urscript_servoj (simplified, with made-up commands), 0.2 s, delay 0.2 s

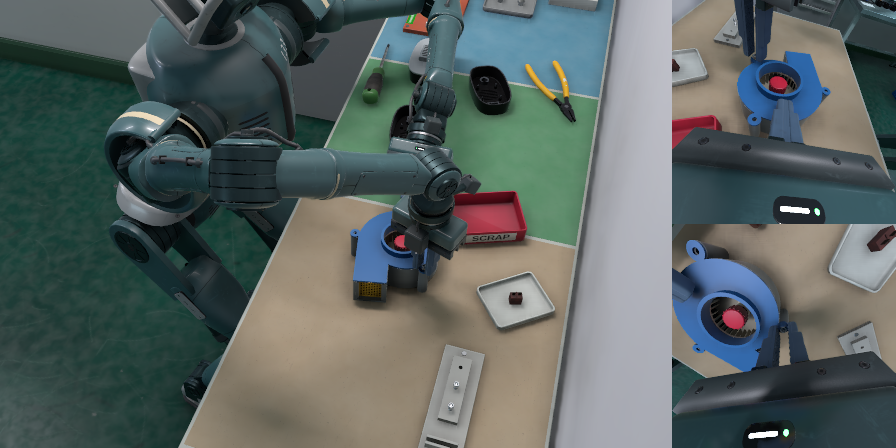R joints 128 20 -133 98 -54 63 157, 461 -110 72, 0 0 -100, 98 -21 0, 13. L joints 81 50 -93 123 -81 24 -23, 387 -12 70, 11 -88 -46, -99 -13 -1, 0. Torso joints 256. Base. Camera 685 -856 1062, -30 58 -76, 90 44 -2
right: servoj([2.2401, 0.3538, -2.3196, 1.7044, -0.9398, 1.1045, 2.7346])
right: rq_move(224)
left: servoj([1.4106, 0.8692, -1.6248, 2.1482, -1.4109, 0.4106, -0.3941])
left: rq_move(255)
set_torso([0.256])
set_base([0.000, 0.000, 0.0000])

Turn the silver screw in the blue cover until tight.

right: servoj([2.1690, 0.4041, -2.2138, 1.7038, -1.0364, 1.1781, 2.1693])
right: rq_move(204)
left: servoj([1.4114, 0.8661, -1.6316, 2.1442, -1.4149, 0.4195, -0.3894])
set_base([0.000, 0.000, 0.0001])
